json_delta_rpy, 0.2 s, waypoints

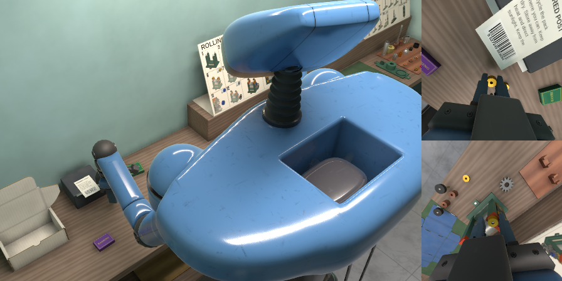R 510 -645 153, 0 0 -100, 55 84 0, 31. L 591 161 48, 0 0 -100, 73 -69 0, 19. Base. Camera -399 547 1224, 57 -48 -67, -64 -77 1

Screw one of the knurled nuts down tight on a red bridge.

{"right": {"position": {"x": 0.9, "y": 0.8, "z": -0.2}, "rotation": {"roll": 0.0, "pitch": 0.0, "yaw": 20.7}}, "left": {"position": {"x": 0.2, "y": 0.1, "z": -0.1}, "rotation": {"roll": 0.0, "pitch": -0.1, "yaw": 0.0}, "grip": 0.00}, "base": {"forward": 0.1, "left": 0.0, "turn_left": 0.0}}
